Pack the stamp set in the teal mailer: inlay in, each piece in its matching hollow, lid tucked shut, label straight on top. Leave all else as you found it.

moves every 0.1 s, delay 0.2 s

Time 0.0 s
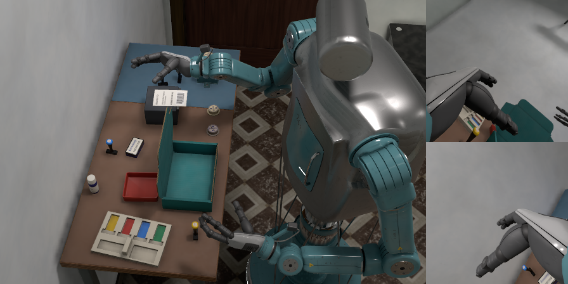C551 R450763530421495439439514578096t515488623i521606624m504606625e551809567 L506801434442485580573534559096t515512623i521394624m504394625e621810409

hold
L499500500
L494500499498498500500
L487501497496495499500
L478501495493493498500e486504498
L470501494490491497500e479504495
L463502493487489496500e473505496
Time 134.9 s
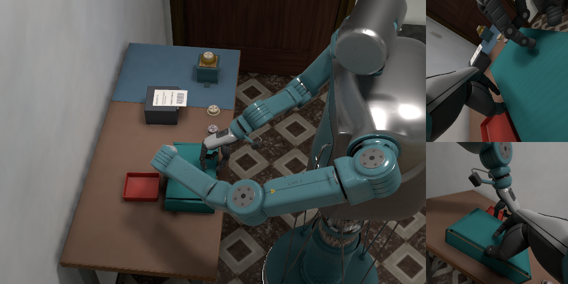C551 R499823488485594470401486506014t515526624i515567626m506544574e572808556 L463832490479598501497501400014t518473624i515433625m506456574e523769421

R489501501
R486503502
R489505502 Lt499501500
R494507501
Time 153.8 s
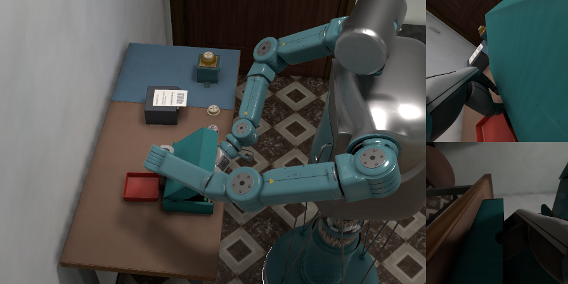C551 R487836480428569496481475405014t515526624i515567626m506544574e546783570 L463832490489599501497500400012t514473625i515433625m507457572e522767429

R500500498
hold
hold
R500500499t501500500
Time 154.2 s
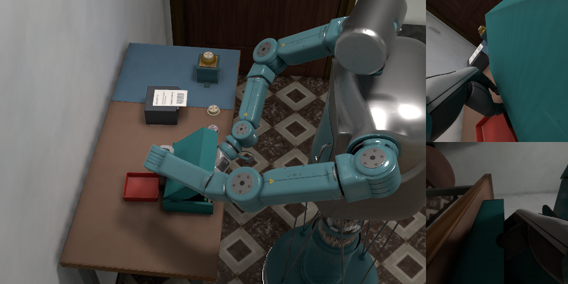C551 R486836479428569496481475405014t515526624i515567626m506544574e546784569 L463832490489599501497500400012t514473625i515433625m507457572e522767429

R500501498
R500501498
R500500498
hold
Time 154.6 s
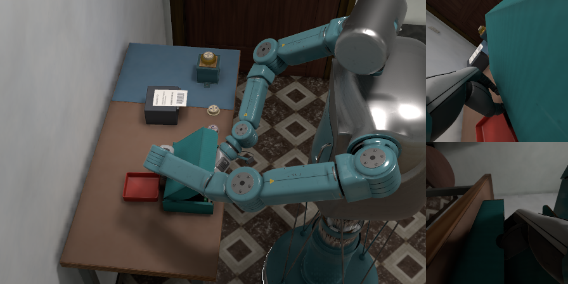C551 R486836479428569496481475405015t515526625i515567626m506544574e546784569 L463832490489599501497500400012t514473625i515433625m507457572e522767429

hold
hold
R500502501
R500503501
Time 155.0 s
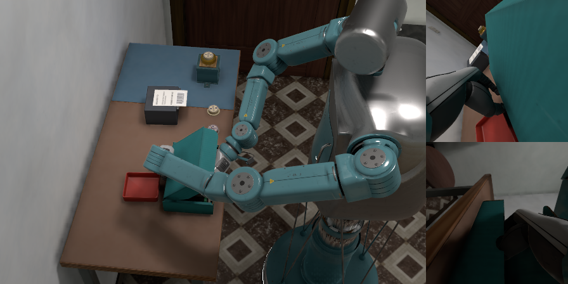C551 R486836478428569496481475405015t515526625i515567626m506544574e546784568 L463832490489599501497500400012t514473625i515433625m507457572e522767429

R500503501t502501500
R500503501
hold
R500502501
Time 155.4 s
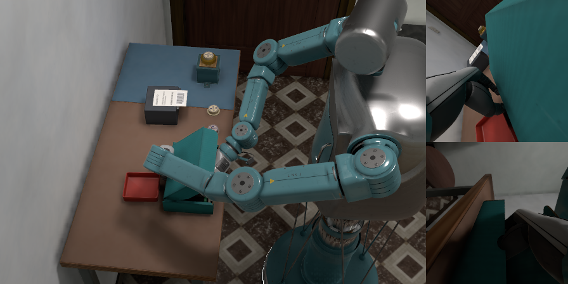C551 R486837479428569496481475405014t514527624i515567626m506544574e546784569 L463832490489599501497500400012t514473625i515433625m507457572e522767429

Rt503499500
hold
hold
R500502501t503498500
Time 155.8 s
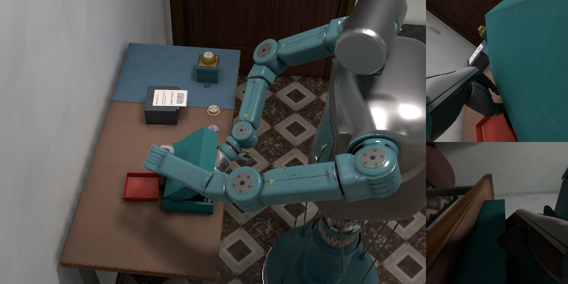C551 R486837479428569496481475405013t514527624i515567626m506544574e546784569 L463832490489599501497500400012t514473625i515433625m507457572e522767429

R500502502
hold
Rt503497501
R500501501t504496501
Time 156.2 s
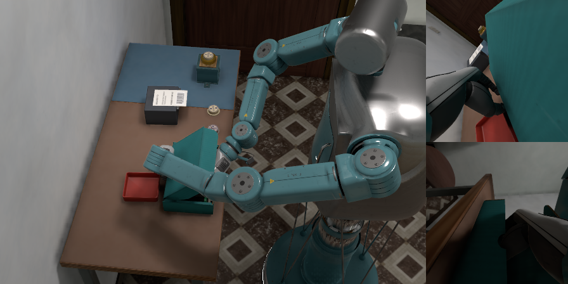C551 R486837479428569496481475405012t515528623i515567626m506544574e546784569 L463832490489599501497500400012t514473625i515433625m507457572e522767429

hold
hold
Rt503495502
R501501502
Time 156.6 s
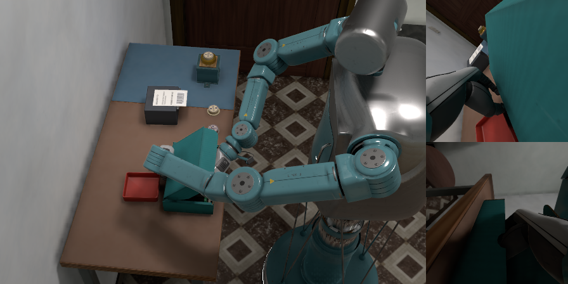C551 R486837479427569496481474405012t515528624i515567626m506544574e546784569 L463832490489599501497500400012t514473625i515433625m507457572e522767429

hold
Rt503495501
Rt503494501
hold
